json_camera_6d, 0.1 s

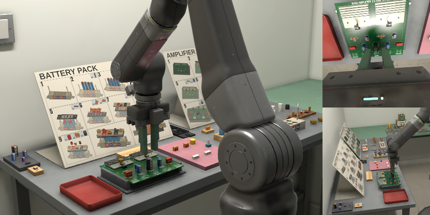R -32 107 1283, 1 96 27, 76 -19 62, 25. Base. Camera 529, -1 -96 -27
{"arm": {"position": [-0.032, 0.107, 1.283], "rotation": [-0.646, -0.199, 0.737, 0.763, -0.187, 0.618], "gripper": 0.025}, "base": [0.000, 0.000, 0.000]}

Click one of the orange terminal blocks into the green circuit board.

{"arm": {"position": [-0.020, 0.085, 1.308], "rotation": [-0.646, -0.197, 0.738, 0.763, -0.187, 0.618], "gripper": 0.025}, "base": [0.000, 0.000, 0.000]}
